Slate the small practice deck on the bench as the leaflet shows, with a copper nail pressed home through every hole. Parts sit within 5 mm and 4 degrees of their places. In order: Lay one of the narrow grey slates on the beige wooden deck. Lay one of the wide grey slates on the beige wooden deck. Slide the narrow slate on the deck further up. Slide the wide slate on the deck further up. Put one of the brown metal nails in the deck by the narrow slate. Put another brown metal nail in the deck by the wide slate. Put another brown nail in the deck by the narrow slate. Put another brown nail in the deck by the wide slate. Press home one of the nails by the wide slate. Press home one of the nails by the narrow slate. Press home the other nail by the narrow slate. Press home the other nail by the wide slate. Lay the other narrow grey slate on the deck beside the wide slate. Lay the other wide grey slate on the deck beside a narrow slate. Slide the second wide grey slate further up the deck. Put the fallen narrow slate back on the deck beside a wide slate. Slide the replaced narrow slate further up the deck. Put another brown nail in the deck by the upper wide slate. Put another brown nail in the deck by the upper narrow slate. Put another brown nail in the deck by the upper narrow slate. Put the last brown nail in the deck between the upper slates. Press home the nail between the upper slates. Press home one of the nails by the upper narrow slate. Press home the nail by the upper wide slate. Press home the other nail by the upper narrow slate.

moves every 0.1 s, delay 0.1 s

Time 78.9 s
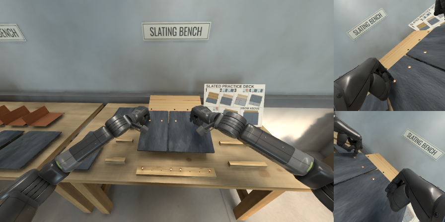C534 R537590361480587545461451578000t521544580i517547624m506544575r490540566l478538560e617579272 L473597376521582553470557423000t521456580i517454624m506456574r490460566l478461560e397593284 E503528

R548496476496491497500 L498486494499500500500
R546495476495491498500 L494486492498500501500e492487502
R547495476495491498500 L490488491496500502500i500498501
R547496476495490497500 L488491490495500502500
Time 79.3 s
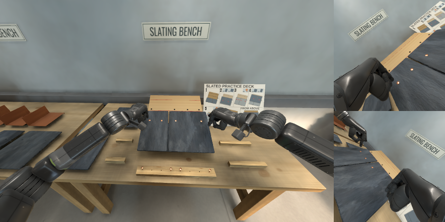C534 R555588352478590538451456575000t521544580i517547624m506544575r490540566l478538560e627571260 L471592374520584551469555422000t521457580i518455624m506456574r490460566l478461560e395590284 E503528

R547495476495490497500 L487493490494501502500
R546496476495491497500 L487495491494501502500
R545496476496491498500 L489496492495500501500
R544495476496490498500 L491496494496500501500
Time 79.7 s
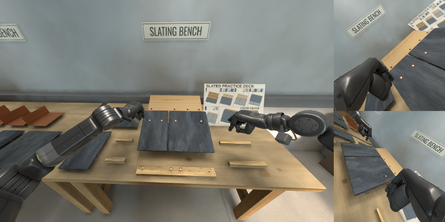C534 R575587342477593529440463571000t521544580i517547624m506544575r490540566l478538560e634565244 L466589370518588544467547418000t521456580i518453624m506456574r490460566l478461560e390585283 E503528

R540495478496491498500 L492497494497500501500
R532496482496493498500 L493497496497500501500
R522498488497495498500 L494498497498500501500
R511498493 L496498498
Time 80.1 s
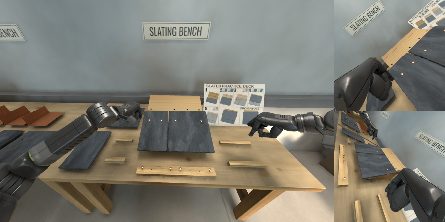C534 R591586333477595522431468565000t521544580i517547624m506544575r490540566l478538560e636561235 L463588368516590540467543416000t521456580i518453624m506456574r490460566l478461560e388582282 E503528

hold
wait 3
Li499499500
Lt500499508i499491503m500500504r500500501
Lt498508529i499474505m499499520r500502513l501502505
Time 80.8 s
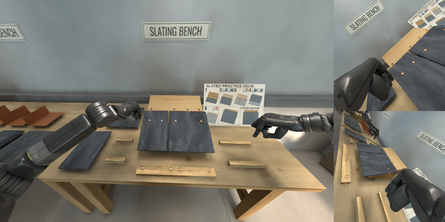C534 R593586332477595521430469564000t521544580i517547624m506544575r490540566l478538560e637561234 L462588368516590539466543416000t521456580i518453624m506456574r490460566l478461560e388582282 E503528

Lt496532542i500456503m498478541r499493537l501500526
Lt495551534i502454499m498445545r497456553l497475546
Lt496545515i503471497m499447529r498438541l492441539
Lt498528500i502479495m500464508r499448517l493440517
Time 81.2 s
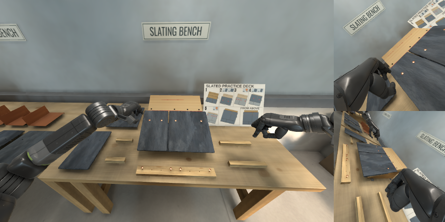C534 R593586332477595521430469564000t521544580i517547624m506544575r490540566l478538560e637561234 L462588368516590539466543416043t517483623i517415629m504436617r489452605l478461588e388582282 E503528

Lt499512498i503489497m500482500l498459496
Lr500487498l501485494
Lm500494500l501493496
Ri499502501
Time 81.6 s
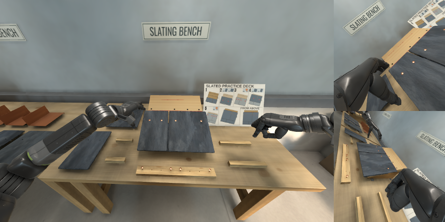C534 R593586332477595521430469564000t521544580i517547624m506544575r490540566l478538560e637561234 L462588368516590539466543416096t515511623i521395625m504395626r488399622l472399604e388582282 E503528

Rt500501509i498513503
Rt498488533i497533505
Rt496462543i498547501
Rt495445531i499543497
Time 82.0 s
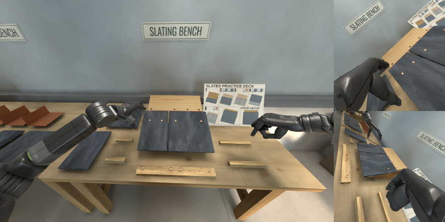C534 R593586332477595521430469564001t520540602i515569629m506544575r490540566l478538560e637561234 L462588368516590539466543416096t515512623i521394624m504393625r488393622l473399604e388582282 E503528

Rt497459512i501529495l501501500
Rt499478499
Rt499491498
hold
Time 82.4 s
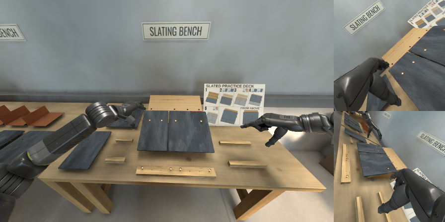C534 R593586332477595521430469564066t516493624i515604624m506544575r490540566l479539560e637561234 L462588368516590539466543416096t515512623i521394624m504393625r488393622l473399604e388582282 E503528

hold
hold
hold
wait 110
Rt514507502i501505498m500500504r500500501
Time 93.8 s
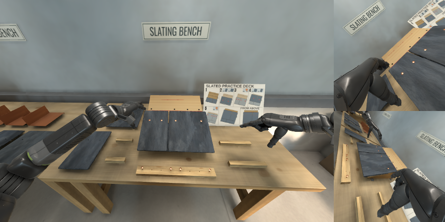C534 R593586332477595521430469564073t515487623i515606624m506544575r490540566l479539560e637561234 L462588368516590539466543416096t515512623i521394624m504393625r488393622l472397603e388582282 E503528

Rt544533499i503514494m499508528r500499513l500499503
Rt559564483i508527483m497549550r496523546l497505526
Rt543586463i510531476m498593533r493574549l488536544
Rt499587453i508522481m500595502r492603515l478573527
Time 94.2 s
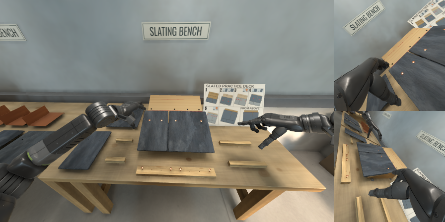C534 R593586332477595521430469564049t577546609i523630611m503589626r487562614l477545588e637561234 L462588368516590539466543416096t515512623i521394624m504393625r488393622l472397603e388582282 E503528

Rm501559481r496581486l480573501
Rt480525486l494547484
Rt491504500i497495505m500499500r500507493l500515490
Rt497489508i491468521m499465516r501482512l502499501
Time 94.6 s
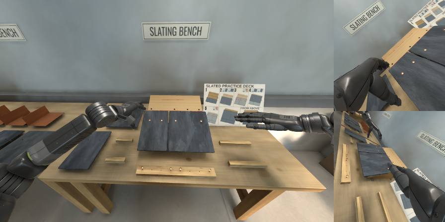C534 R593586332477595521430469564027t559602576i526639602m504647608r482642600l458617590e637561234 L462588368516590539466543416096t515512623i521394624m504393625r488393622l472397603e388582282 E503528

Rt491475512i490435526m500416505r504431517l506470515
Rt481462509i494423516m502407470r507404484l514431502
Rt469455497i499441502m503437451r506423452l516429473
Rt474466495m502478462r504466455l510454458
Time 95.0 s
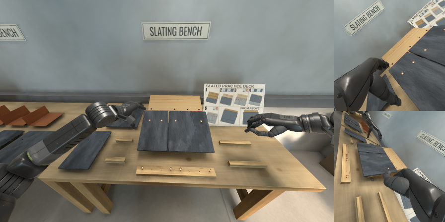C534 R593586332477595521430469564000t543572588i516568629m505553601r488555605l471566601e637561234 L462588368516590539466543416096t515512623i521394624m504393625r488393622l472397603e388582282 E503528

Rt485480495l506487470
Rt493495496i501495499m500499495r500499493l503499487
Rt497498498i500498500r500500495
Ri500498499m500500499l501500497
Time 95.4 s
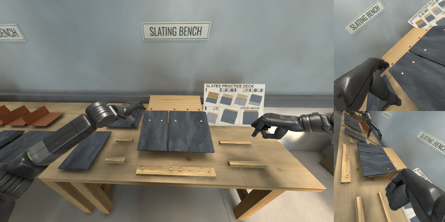C534 R593586332477595521430469564000t522546581i517549625m506543574r490539568l477539561e637561234 L462588368516590539466543416096t515512623i521394624m504393625r488393622l472397603e388582282 E503528

Rt499498499r500501498
hold
Ri500498500
hold
Ri500499500
Ri500501500 Lt500498501i500501500m500501500l500501501
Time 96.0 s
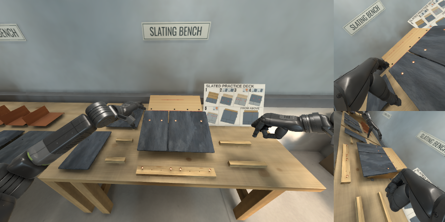C534 R593586332477595521430469564000t521544580i517547624m506544574r490540566l478539560e637561234 L462588368516590539466543416096t515512623i521394624m504393625r488393622l472397603e388582282 E503528

R496499502501501500500 L495500494502499500500t500488502i500506501m500506500r500506500l500505503
R490500507502503501500 L488502486506498499500t500483502i500511501m500512500r500512500l500509505
R484500512503505502500i500502501e499500507 L480504478511497498500i500515501m500512500r500511500l500508504
R480500516503507502500i500502501 L474506472514497497500t500490500i500513500m500512500r500511500l500509504
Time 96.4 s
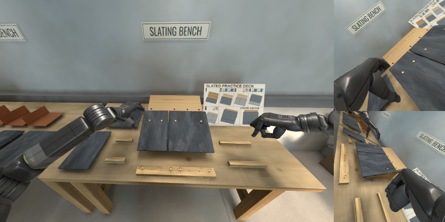C534 R590586334477594523432467566000t521543580i518545624m506544574r490540566l478539560e636561236 L459589364516588545468548418081t515499625i521403625m504402625r488402622l472404607e382583275 E503528

R477499518504509502500 L472506469516496497500t500491500i500512500m500512500r500511500l500511502
R475501520505510503500 L472507468516496497500t500490500i500511500m500512500r500511500l500512501
R476500520505509503500 L473507469516496498500t500490500i500512500m500512500r500511500l500511500
R478501519504509502500 L472507471515496498500t500491500i500512500m500512500r500512500l500510500e479485452
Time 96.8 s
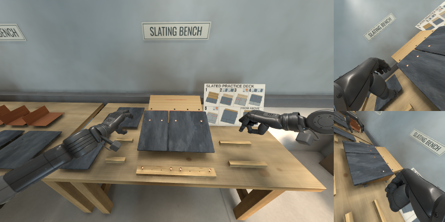C534 R582586342477592530441462571000t521544580i518547624m506544574r490540566l478539560e636563240 L449591354516576563475565428058t515489625i521417625m504415625r488414622l472417610e374585259 E503528

R478501519504509502500 L471508471514495498500t500492500i500512500m500512500r500512500l500511500e479471457
R477501519505508503500 L469509471513495498500t500491500i500505500m500510500r500512500l500504500e482461464
R477501519505508503500 L466510471511495498500t500496500i500505500r500506500l500504500
R476501521505509502500 L463511472509496498500t500495500m500503500r500504500
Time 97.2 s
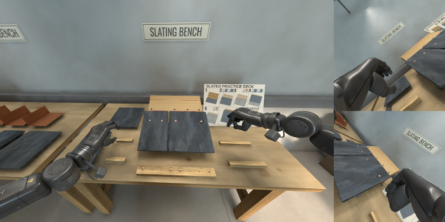C534 R572587352478589540453454576000t521544580i518547624m506544574r490540566l478539560e633566250 L435595341513559579482580443031t515477625i521431626m504431626r488430622l472428609e364569238 E503528

R475502522504510502500 L461512473508496497500t501495498i500504499m500502499
R476501522505510503500 L459512476505495497500t501488497i500506499m500504499
R477501521505510503500 L457511478502495498500t500499500i500499500m500501500
R479502519504509503500 L455512479500495499500m500499501
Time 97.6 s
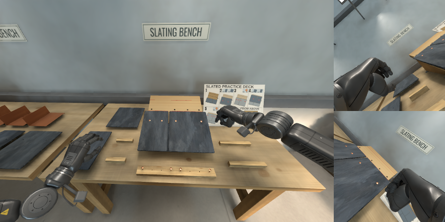C534 R562588361480586547464449578000t521544580i518547624m506544574r490540566l478539560e629571258 L422599331511552585487585450021t515471623i521435625m504434625r488432622l472430610e363550238 E503528

R482504517503507502500 L454512480499495498500
R488506513503505501500 L454512481499494498500i500499500m500499500
R491507510 L454513480498494499500
R494509509501502500500 L456513480498495499500
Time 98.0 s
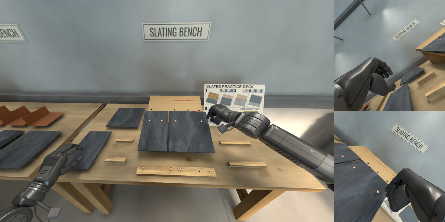C534 R555590368483583553473444579000t521544580i518547624m506544574r490540566l478539560e622578266 L403605322508553585492585448024t515473625i521433625m504433626r488433622l472430610e366536240 E503528

R495510508 L459514482499495499500
R495512508 L470520489499496499500
R496512507 L483525496
R497511506 L493525501
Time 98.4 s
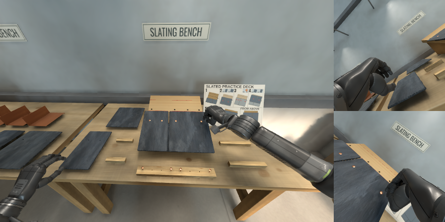C534 R552594372484583554475444579000t521544580i518547624m506544574r490540566l478539560e619582269 L387612316504554584497584446024t515473625i521433625m504433625r488433622l472430610e366536240 E503528

R498508505 L498519503
R499505502 L501510502
hold
hold
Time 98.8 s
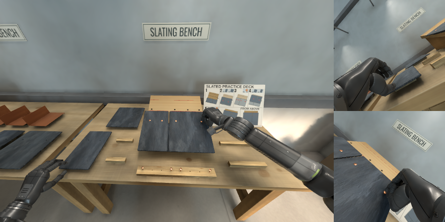C534 R551598374484583554475444579000t521544580i518547624m506544574r490540566l478539560e617584271 L385620316504555584498584446024t515473625i521433625m504433625r488433622l472430610e364545238 E503528

hold
R501499500
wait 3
R501502500
R501505501
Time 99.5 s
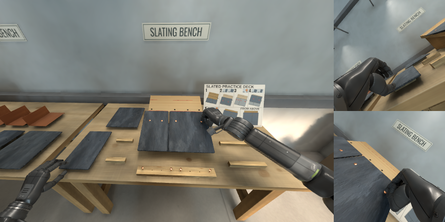C534 R551598374484583554475444579000t521544580i518547624m506544574r490540566l478539560e617584271 L385620316503555584498584445024t515473625i521433625m504433625r488433622l472430610e364545238 E503528

R501506502
R501505502
R501507502i499501500
R501510502 L501499500
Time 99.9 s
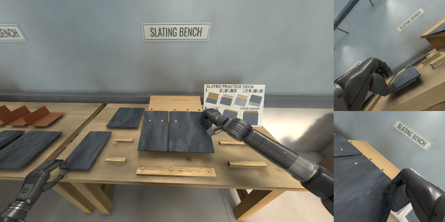C534 R551600375483582554475443578000t521544580i518547624m506544574r490540566l478539560e616585271 L385620316503555584498584446024t515473625i521433625m504433625r488433622l472430610e364545238 E503528

R502512503
R502514504i499503501
R502516504i499503501
R502516504
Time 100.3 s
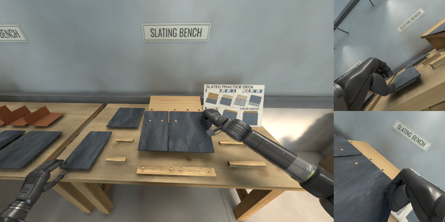C534 R551600376483581555475442577000t521544580i517547624m506544574r490540566l478539560e616586272 L385620317503554584498584446024t515473625i521433625m504433625r488433622l472430610e364545239 E503528

hold
hold
R502508502
R502501499i499503501
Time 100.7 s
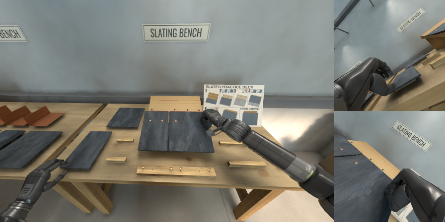C534 R551601376483582555475442578000t521544580i517548625m506544574r490540566l478539560e616586272 L385620317503554584498584446024t515473625i521433625m504433625r488433622l472430610e364545239 E503528

R501492497
R503482493499500500500
R512476483498496499500i499500500
R523478474497492498500i500498500
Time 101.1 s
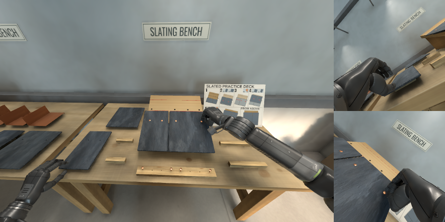C534 R552595371483583553473445579000t521544580i517550625m506544574r490540566l478539560e619581269 L385620316503555584498584445024t515473625i521433625m504433625r488433622l472430610e364545238 E503528

R533484467495489497500
R539490464493486496500
R541492464493485496500i500499500
R542492463493486496500 L501499500
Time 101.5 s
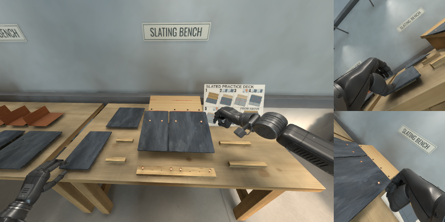C534 R565590359480588544458452577000t521544580i517548624m506544574r490540566l478539560e629571258 L385620316503555584498584446024t515473625i521433625m504433625r488433622l472430610e364545238 E503528

R541493463493486496500i500499500
R540493464493485496500i500501500
R538494465493485497500i500501500
R536493467493486497500
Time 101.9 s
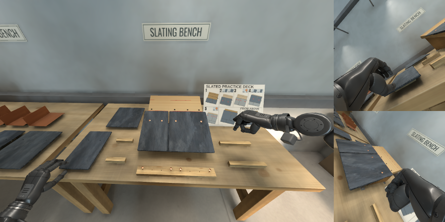C534 R582588343477592531440462571000t521544580i517546624m506544574r490540566l478539560e635563243 L385620316503554584498584446024t515473625i521433625m504433625r488433622l472430610e364545238 E503528

R529495474495489497500i500502501
R521496482496492498500i500502501
R511498491497496499500
hold
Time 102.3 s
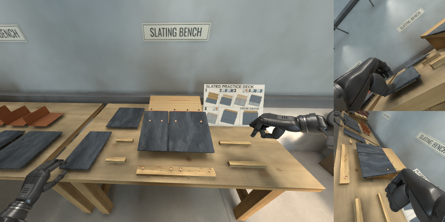C534 R592586333477595522430468564000t521544580i518547624m506544574r490540566l478539560e637560235 L385620316503554584498584446024t515473625i521433625m504433625r488433622l472430610e364545238 E503528

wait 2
R500500500
hold
R501502501
hold
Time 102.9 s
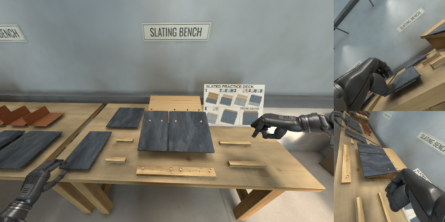C534 R593586333477595521430469564000t521544580i518547624m506544574r490540566l478539560e637560235 L385620316503555584498584446024t515473625i521433625m504433625r488433622l472430610e364545238 E503528

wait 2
Ri500501500
Rt499501508i498509503
Rt498492529i497528504
Rt495468542i497542503
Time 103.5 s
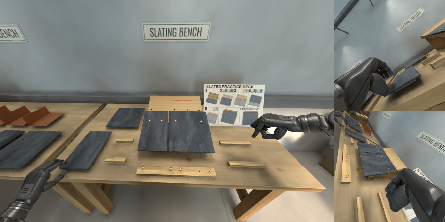C534 R593586333477595521430469564000t521544585i517551625m506544574r490540566l478539560e637560235 L385620316503555584498584446024t515473625i521433625m504433625r488433622l472430610e364545238 E503528

Rt495449534i499548498l501500500
Rt496455515i500537495
Rt498472500
Rt499489497
